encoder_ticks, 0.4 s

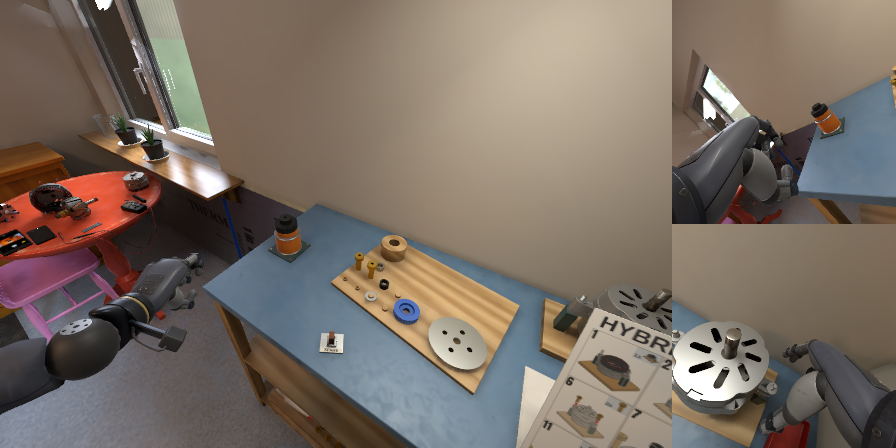R joints 105 113 -104 84 82 -53 16, 335 -734 161, 7 11 -99, 76 -65 -2, 96, tips 15 -10 123, 24 104 125, 6 103 125, -10 40 66, -21 39 59. L joints 63 75 -84 129 -4 -42 87, 539 243 177, 56 -12 -82, -80 18 -57, 16, tips 17 -25 106, 17 -68 108, 6 -44 74, -10 -40 66, -22 -39 60. Torso joints 752. Base. Camera 136 -9 618, 79 -8 -60, -10 -99 0
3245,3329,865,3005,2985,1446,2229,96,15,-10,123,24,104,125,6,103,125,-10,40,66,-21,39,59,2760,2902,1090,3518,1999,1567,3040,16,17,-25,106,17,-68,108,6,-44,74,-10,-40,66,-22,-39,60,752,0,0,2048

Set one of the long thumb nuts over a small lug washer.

3233,3288,931,3033,2954,1398,2248,56,15,15,124,24,82,125,6,81,125,-10,40,65,-21,39,59,2760,2902,1090,3517,1999,1568,3040,16,17,-25,107,17,-68,108,6,-44,73,-10,-40,66,-21,-39,60,752,0,0,2048
